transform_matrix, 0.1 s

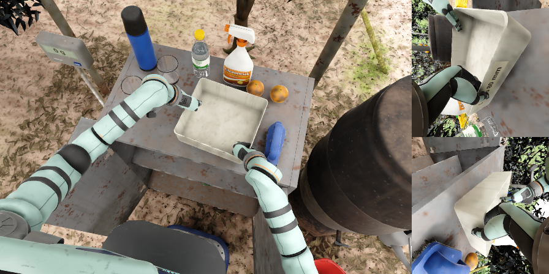R 464 -140 984, 65 -27 -71, 25 96 -13, 0, tips 14 33 104, 18 44 106, 6 44 104. L 569 88 985, 53 14 -84, 1 99 17, 0, tips 13 -32 104, 18 -42 105, 2 -43 104. Camera 117 -114 1827, 37 13 -92, 28 -96 -2
right matrix: -0.720 0.248 0.649 0.464 0.090 0.960 -0.267 -0.140 -0.688 -0.133 -0.713 0.984; gripper: 0.000; thumb: 0.014 0.033 0.104; index: 0.018 0.044 0.106; middle: 0.006 0.044 0.104
left matrix: -0.850 0.013 0.526 0.569 0.099 0.986 0.136 0.088 -0.517 0.168 -0.839 0.985; gripper: 0.000; thumb: 0.013 -0.032 0.104; index: 0.018 -0.042 0.105; middle: 0.002 -0.043 0.104

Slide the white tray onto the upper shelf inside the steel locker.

right matrix: -0.744 0.243 0.623 0.456 0.087 0.959 -0.270 -0.140 -0.663 -0.146 -0.734 0.990; thumb: 0.016 0.063 0.088; index: 0.015 0.020 0.093; middle: 0.004 0.035 0.100
left matrix: -0.864 0.018 0.502 0.562 0.102 0.985 0.141 0.089 -0.492 0.173 -0.853 0.988; thumb: 0.017 -0.062 0.088; index: 0.016 -0.022 0.094; middle: 0.004 -0.033 0.100
